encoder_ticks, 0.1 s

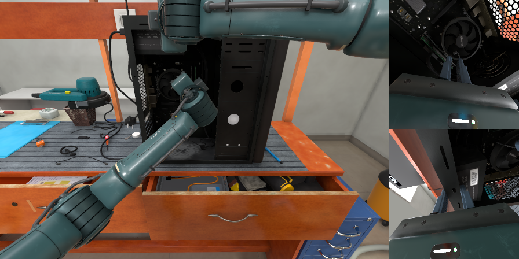R joints 126 9 -101 80 37 -51 -2, 631 73 1377, 96 29 0, 0 0 -100, 30. L joints 66 -2 -48 79 -27 -73 4, 690 28 1210, 98 18 -1, -11 61 79, 14. Torso joints 405. Base. Head 0 29. Camera 122 1 1360, 88 0 -48, 0 -100 0
3479,2152,894,2961,2466,1464,2025,30,2793,2031,1506,2944,1738,1216,2099,14,405,0,0,2048,2049,2372

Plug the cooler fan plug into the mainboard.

3482,2155,896,2966,2469,1463,2023,0,2793,2030,1506,2945,1737,1215,2099,14,405,0,0,2048,2049,2372
